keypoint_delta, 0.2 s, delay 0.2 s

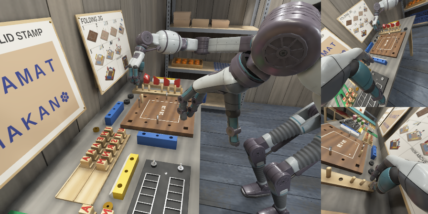R -133 411 1012, -3 100 -8, -45 -8 -89, 2, tips 22 46 153, 34 70 155, 9 66 154. L 125 267 381, 0 100 0, 63 0 -78, 119, tips 22 14 152, 30 -130 154, 6 -130 154. Camera 479, 1 50 87, 100 -1 0

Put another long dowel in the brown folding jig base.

R501461496497500496501501504t500506498i499495499m499497499
